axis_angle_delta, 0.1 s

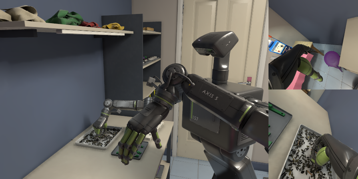R 344 -633 28, 0 0 -100, 87 49 0, 0, tips 18 39 107, 19 53 108, 7 45 65, -10 41 59, -21 41 53. L 489 133 362, 0 0 -100, -100 0 0, 96, tips 15 12 123, 21 -106 124, 4 -106 125, -13 -107 122, -28 -104 102. Base. Camera 748 575 662, -46 -85 -24, -88 48 -1

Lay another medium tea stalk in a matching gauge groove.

right position: 0.0 0.0 0.0; thumb: 0.0 0.4 -0.2; index: 0.0 -0.4 -0.2; middle: 0.0 0.0 0.1; ring: 0.0 0.0 0.0; little: 0.1 -0.1 0.1
left position: 0.0 0.0 0.0; rotation: -0.64 -0.76 -0.13 0.1
base: 0.0 0.0 0.0
